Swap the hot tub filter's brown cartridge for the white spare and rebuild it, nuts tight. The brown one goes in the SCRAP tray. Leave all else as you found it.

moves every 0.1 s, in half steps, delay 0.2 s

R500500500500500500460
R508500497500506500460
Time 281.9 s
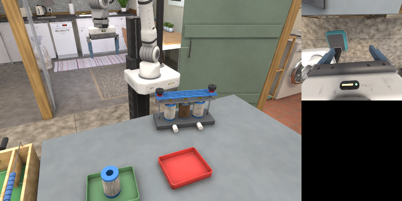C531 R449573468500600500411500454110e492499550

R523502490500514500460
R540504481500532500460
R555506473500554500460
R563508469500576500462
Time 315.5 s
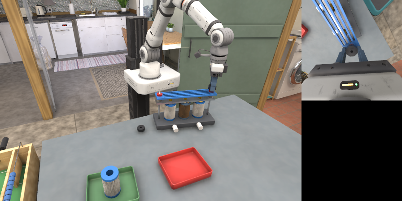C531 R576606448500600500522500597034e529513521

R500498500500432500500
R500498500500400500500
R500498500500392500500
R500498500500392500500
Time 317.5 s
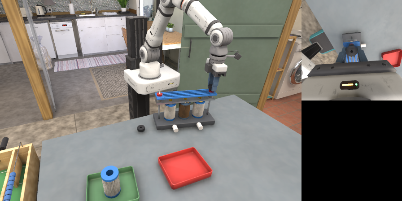C531 R575606448500600500535500406034e529512521

R504498500500390502500
R502498500502390500500
R502498500502392502500
R502498502500392502500
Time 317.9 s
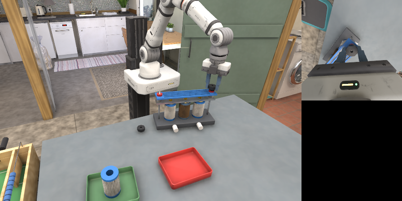C531 R575606447500600500592500461034e529512521

R502498502500390502500
R502498502502414502500
R502498502500458502500
hold
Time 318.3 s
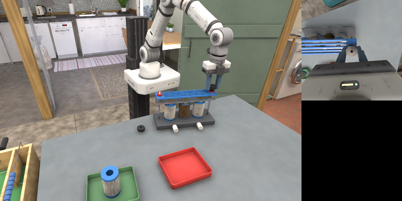C531 R575606447500600500594500535034e529513521

hold
R500498502500502502512
hold
hold
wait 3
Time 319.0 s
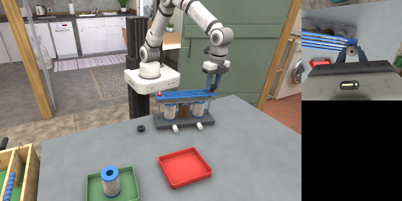C531 R575606447500600500592500539034e529512521

hold
R500500500500500500500
R500500500500508500500
R500500500500548500500
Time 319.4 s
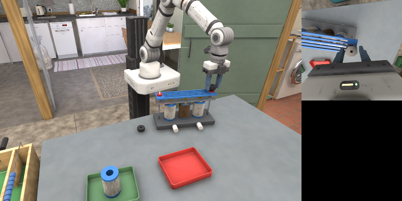C531 R576605448500600500592500539046e529512521

R500500500500590500500
R500500500500610500500
R500500500500614500500
R500500500500614500500
